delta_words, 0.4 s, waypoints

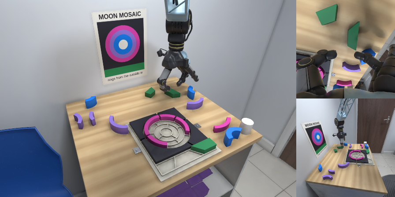R 111 406 713, 0 100 -1, 78 0 63, 48, tips 0 -37 158, 30 124 157, 0 34 160, -30 125 157. Base. Camera 470, 0 55 84, 100 1 0

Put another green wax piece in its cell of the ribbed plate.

R left 4 down 2 away 42 tipaway 1 ccw 3 open 1t500500501i500500500m500500500r500499500 B500500500
